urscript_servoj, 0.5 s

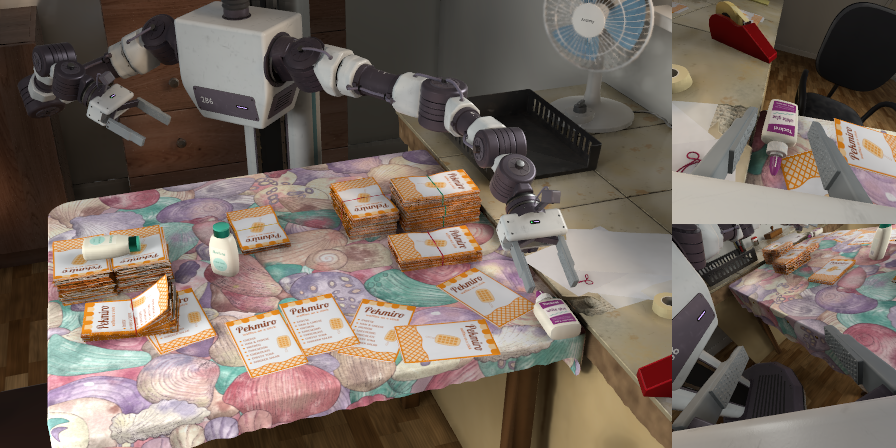R joints 47 53 -21 140 -64 30 -95, 324 -63 97, -14 90 -42, 99 15 -3, 104. L joints 55 86 -52 43 -26 2 -95, 472 916 61, 69 58 -43, 65 -76 0, 67. Torso joints 450. Camera 1707 1209 902, -75 -43 -50, -49 87 -2
servoj([0.8211, 0.9255, -0.3608, 2.4404, -1.1200, 0.5195, -1.6636]) # right
rq_move(0) # right
servoj([0.9534, 1.4953, -0.9109, 0.7496, -0.4451, 0.0263, -1.6515]) # left
rq_move(92) # left
set_torso([0.450])

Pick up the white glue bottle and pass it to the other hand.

servoj([0.8196, 0.9269, -0.3595, 2.4423, -1.1186, 0.5198, -1.6632]) # right
servoj([1.0575, 1.3455, -0.8971, 0.5048, -0.4565, 0.0693, -1.8292]) # left
rq_move(93) # left
